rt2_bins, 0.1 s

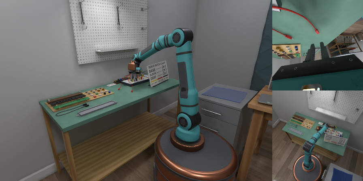R 616 53 851, -32 58 -75, -89 -46 3, 19. Base. Camera -418 1000 1252, 68 -65 -34, -70 -72 -2

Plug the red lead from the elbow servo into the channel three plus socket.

0 126 131 118 132 129 137 211 128 128 128
